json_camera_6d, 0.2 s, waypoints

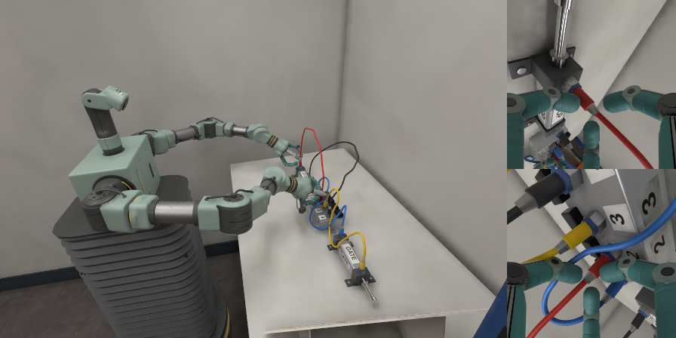R 269 101 1052, 83 27 48, -49 -6 87, 21, tips 0 -19 131, 16 9 133, -16 9 132. L 231 -41 1310, 82 57 3, 48 -73 48, 28, tips 0 22 132, 19 -11 132, -19 -11 132. Base. Camera 718, -9 -87 -49
{"right": {"position": [0.269, 0.101, 1.052], "rotation": [-0.262, 0.962, -0.083, -0.487, -0.057, 0.872], "gripper": 0.021, "thumb": [0.000, -0.019, 0.131], "index": [0.016, 0.009, 0.133], "middle": [-0.016, 0.009, 0.132]}, "left": {"position": [0.231, -0.041, 1.310], "rotation": [-0.294, 0.379, 0.878, 0.484, -0.733, 0.478], "gripper": 0.028, "thumb": [0.000, 0.022, 0.132], "index": [0.019, -0.011, 0.132], "middle": [-0.019, -0.011, 0.132]}, "base": [0.000, 0.000, 0.000]}

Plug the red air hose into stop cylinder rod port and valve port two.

{"right": {"position": [0.270, 0.103, 1.050], "rotation": [-0.264, 0.961, -0.086, -0.487, -0.056, 0.872], "gripper": 0.023, "thumb": [0.000, -0.022, 0.133], "index": [0.016, 0.009, 0.133], "middle": [-0.015, 0.009, 0.132]}, "left": {"position": [0.231, -0.041, 1.310], "rotation": [-0.294, 0.378, 0.878, 0.484, -0.733, 0.478], "gripper": 0.028, "thumb": [0.000, 0.022, 0.132], "index": [0.019, -0.011, 0.132], "middle": [-0.018, -0.011, 0.132]}, "base": [0.000, 0.000, 0.000]}
